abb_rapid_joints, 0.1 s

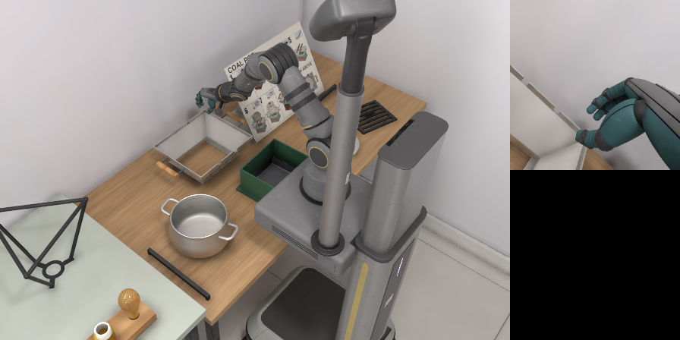R joints 2 41 -12 103 141 22 -144, 615 -68 175, 29 0 -96, 96 2 29, 26, tips 13 20 104, 18 59 106, 4 59 106. Torso joints 576. Base. Camera -478 941 1396, 45 -53 -72, -76 -65 0
MoveAbsJ [1.6,41.1,-11.9,102.9,140.8,22.5,-143.6], vmax, fine, tool0;
g_MoveTo 25.9;
Set_thumb [12.9,20.3,104.5];
Set_index [17.8,58.6,105.6];
Set_middle [3.5,58.9,105.6];
Set_torso [575.8];
Set_base [0.0,0.0,0.0];

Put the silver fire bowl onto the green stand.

MoveAbsJ [1.5,41.0,-12.0,103.1,140.9,22.5,-143.7], vmax, fine, tool0;
g_MoveTo 26.3;
Set_thumb [13.1,19.9,104.5];
Set_middle [3.5,59.1,105.6];
Set_base [14.7,-6.5,0.0];
